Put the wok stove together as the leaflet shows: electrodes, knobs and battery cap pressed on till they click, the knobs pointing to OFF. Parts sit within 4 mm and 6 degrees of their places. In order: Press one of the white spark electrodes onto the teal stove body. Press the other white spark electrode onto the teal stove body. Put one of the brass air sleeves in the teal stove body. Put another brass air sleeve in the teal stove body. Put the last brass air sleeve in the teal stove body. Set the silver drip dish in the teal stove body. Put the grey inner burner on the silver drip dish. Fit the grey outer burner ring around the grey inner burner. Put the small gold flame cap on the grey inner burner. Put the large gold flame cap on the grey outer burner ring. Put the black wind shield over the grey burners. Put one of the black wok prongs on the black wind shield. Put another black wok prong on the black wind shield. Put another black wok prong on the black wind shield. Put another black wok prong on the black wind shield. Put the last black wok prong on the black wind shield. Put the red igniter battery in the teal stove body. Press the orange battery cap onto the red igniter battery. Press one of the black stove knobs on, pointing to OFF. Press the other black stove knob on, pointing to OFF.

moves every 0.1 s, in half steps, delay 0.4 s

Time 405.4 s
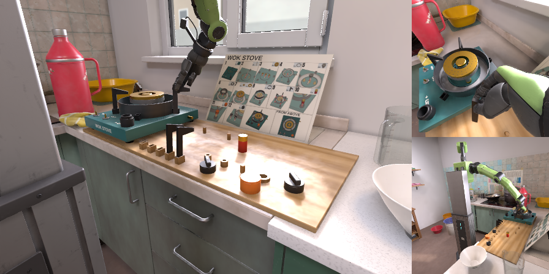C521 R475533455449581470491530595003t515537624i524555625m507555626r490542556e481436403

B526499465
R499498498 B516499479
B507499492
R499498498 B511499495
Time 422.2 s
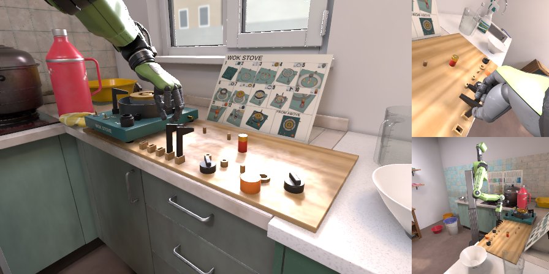C521 R472543404500600500584500446018t516530624i523563625m507564625r490540566e451476346

R504520493503514497500
R505526495503518497500t499504500i500496500m500496500
R501524498501516498500t499505500i500495500m500495500
R500518500500512500500i500495500m500495500
R500510500t500504500i500494500m500495500
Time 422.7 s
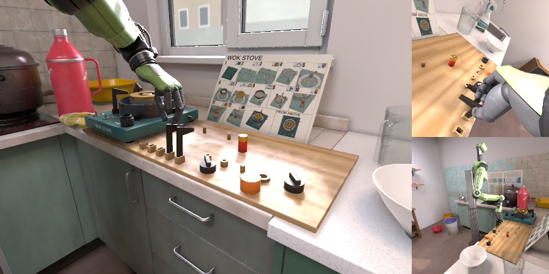C521 R473544403501600501582500443018t516530624i523563625m507564625r490540566e451476346

Rt500504500i500494500m500495500
Rt500504500i500494500m500495500
Rt500502499i500498499m500499499
Rt501508497i499497498m499497498r500500499
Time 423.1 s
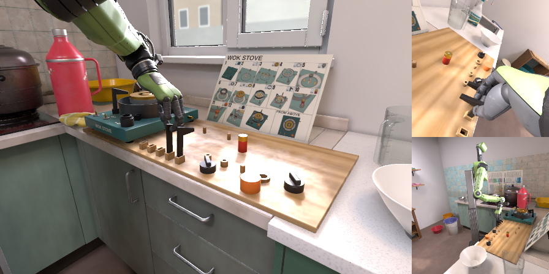C521 R473549402502600502575500434010t515534624i523559626m507559625r490540566e449478348

Rt502514495i499495497m499495497r500500497
Rt502515495i498494497
R498496499504502499500i498493497m500494497r500500497
R495492497505504496500r500500497
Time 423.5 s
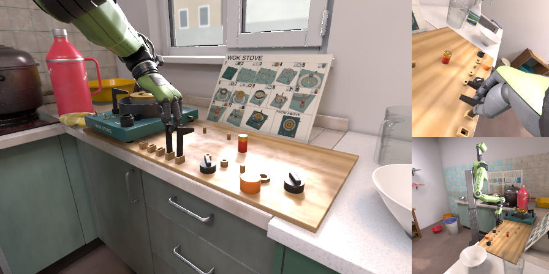C521 R473550402502600502575500434005t515535625i524555626m507556626r490540566e448478348

R495486497
R496480499501500498500i499493498r500500497
R498468499501498496500
R498460501499496496500r500501497
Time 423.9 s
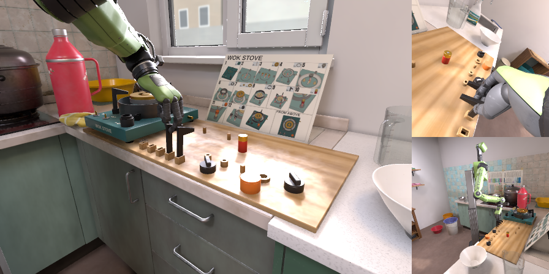C521 R473550402502600502575500433003t515537624i524555625m506556625r490540563e448478348

R498464501499496496500
R500472500499496498500
R500484500499498498500r500501498
hold
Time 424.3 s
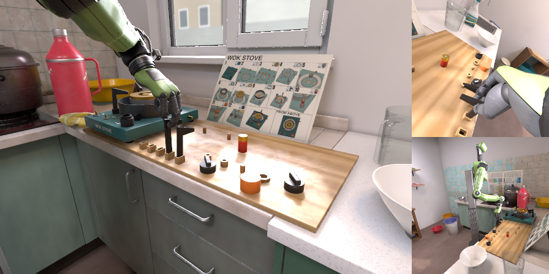C521 R473545402505600505574500433003t515537624i524555626m507556625r490540559e450476346

hold
R495496505501496502500
R493488512501490504500
R490476524499480504500
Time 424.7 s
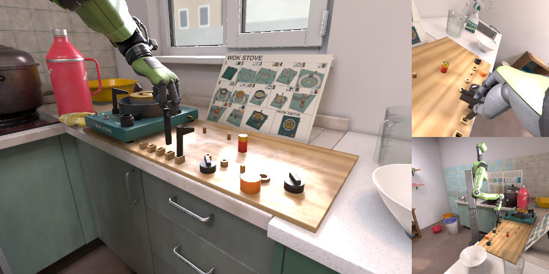C521 R473539402507600505576497435003t515537624i524555626m507556625r490542557e452474345

R485468535500472506500
R481464545500468508500
R479460550500464508500
R477458550502464508500
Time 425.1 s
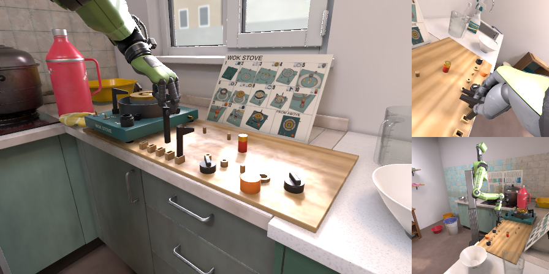C521 R472538403506600505578499437003t515537624i524555626m507556625r490542556e452474345

R476460548502464506500
R476464546500466506500
R477468542502468506500
R482476532501476504500
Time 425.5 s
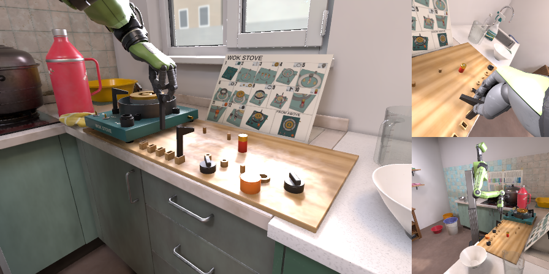C521 R468530412499600505591503458003t515537624i524555626m507556625r490542556e454474347

R491484519501486502500
R494494508
hold
hold
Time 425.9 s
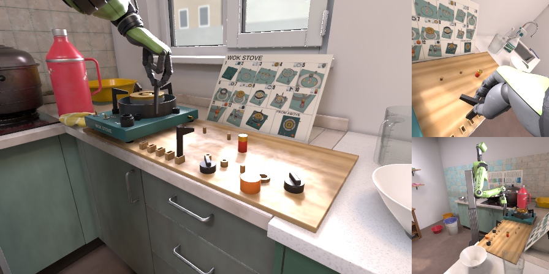C521 R463522422493600505598508483003t515537624i524555626m507556625r490542556e455475351

hold
B500500502
B500500509
R500498500 B500500520
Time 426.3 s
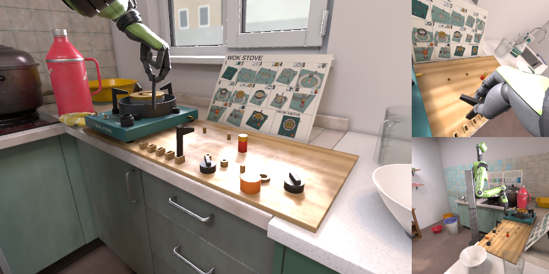C521 R462520425492600505599509489003t515537624i524555626m507556625r490542556e454476352

B500500530
R499498502 B500500540
R499498502500498500500 B500500549
B500500556
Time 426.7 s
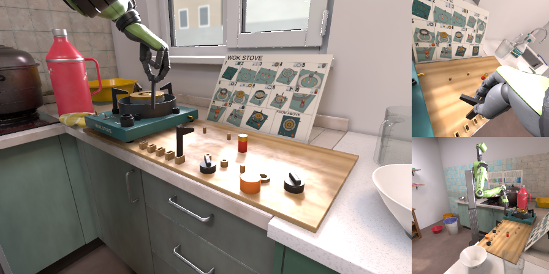C521 R460520426492600505599509490003t515537624i524555626m507556625r490542556e454476353

R498500501 B500500563
B500500569
B500500574
B500500577
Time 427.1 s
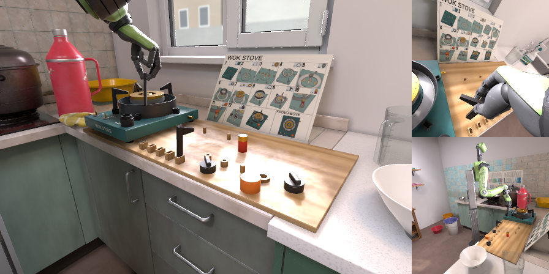C521 R451520439491600503600509504003t515537624i524555626m507556625r490542556e454476364

B500500579
B500500579
B500500578
B500500576
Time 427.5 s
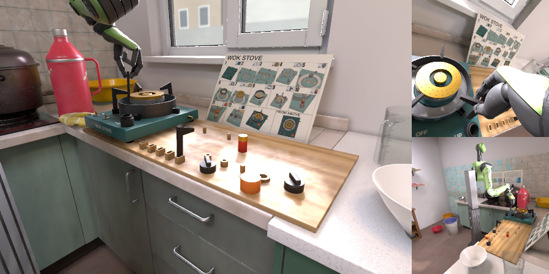C521 R431520455491600501596509525003t515537624i524555626m507556625r490542556e451476382

B500500572
B500500568
B500500562
B500500555
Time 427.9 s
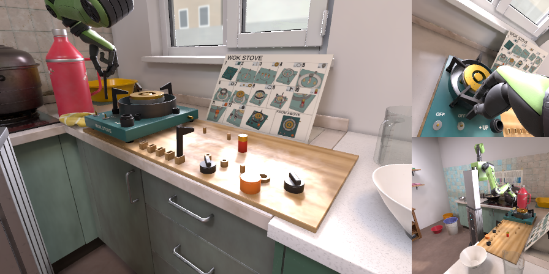C521 R410520467491600499589509545003t515537624i524555626m507556625r490542556e443476402

B500500546
B500500537
B500500527
B500500518
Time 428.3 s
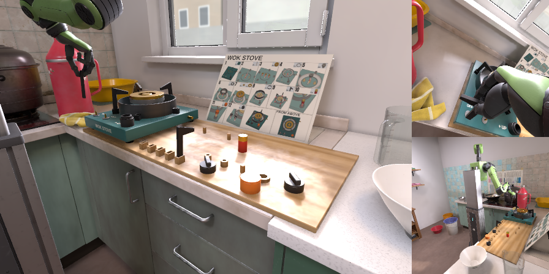C521 R383520474491600497576509564003t515537624i524555626m507556625r490542556e432476417

R501498498
B493500501
R502500499 B481500499
B467500499
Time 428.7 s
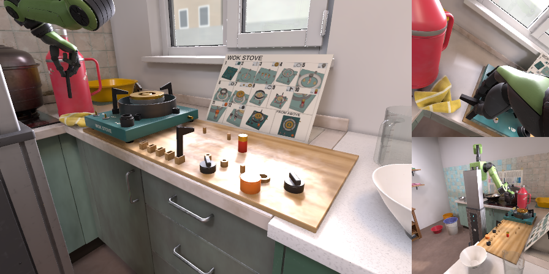C521 R371520476491600496569509572003t515537624i524555626m507556625r490542556e425476425

B455500499
B446500500
B442500500
R499498498 B441500500
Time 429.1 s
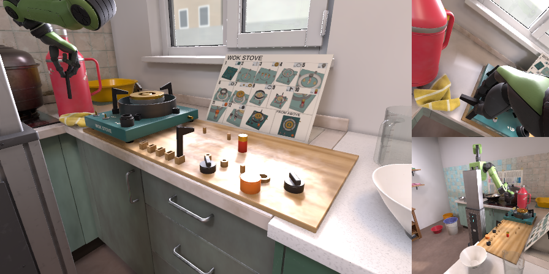C521 R374521473492600496569508572003t515537624i524555626m507556625r490542556e427476423

B445500500
B452500500
B462500500
B474500500
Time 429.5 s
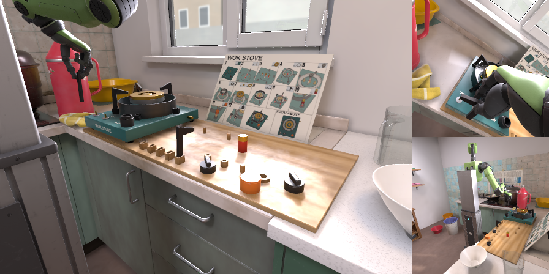C521 R393520456491600497569508572003t515537624i524555626m507556625r490542556e444475409

B489500499
B498500495
B501500486
B501500474
